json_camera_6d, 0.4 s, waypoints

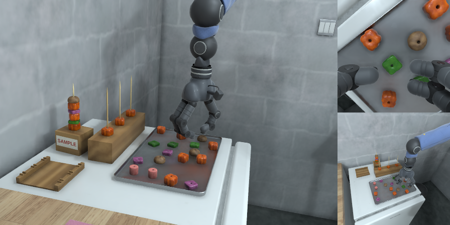R 82 65 1023, -6 95 31, -81 14 -57, 39, tips 0 -32 158, 15 30 160, -15 30 160. Base. Camera 419, 6 -95 -31
{"arm": {"position": [0.082, 0.065, 1.023], "rotation": [0.586, 0.287, -0.758, -0.809, 0.141, -0.571], "gripper": 0.039, "thumb": [0.000, -0.032, 0.158], "index": [0.015, 0.030, 0.160], "middle": [-0.015, 0.030, 0.160]}, "base": [0.000, 0.000, 0.000]}

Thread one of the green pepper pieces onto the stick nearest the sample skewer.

{"arm": {"position": [0.082, 0.067, 1.024], "rotation": [0.586, 0.287, -0.758, -0.808, 0.140, -0.572], "gripper": 0.039, "thumb": [0.000, -0.031, 0.158], "index": [0.015, 0.030, 0.159], "middle": [-0.015, 0.029, 0.160]}, "base": [0.000, 0.001, 0.000]}
